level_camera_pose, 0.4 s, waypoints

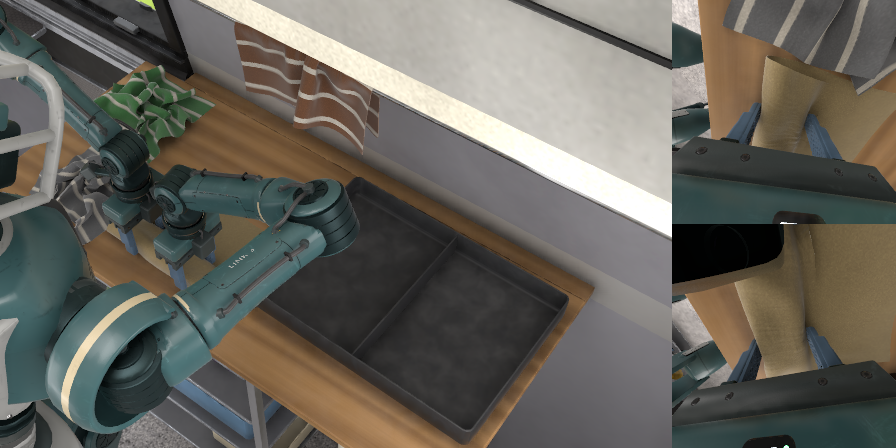R -240 1273 936, 0 100 1, 61 -1 79, 61. L -333 1272 1010, 1 100 1, 60 -1 80, 62. Base. Camera 1290, 0 78 63, 100 0 0
R440818484500600501561499579061 L417818503501600501560499580062 B500500500

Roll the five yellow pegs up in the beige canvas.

R439818483500600500561500579049 L416818501501600501561499579049
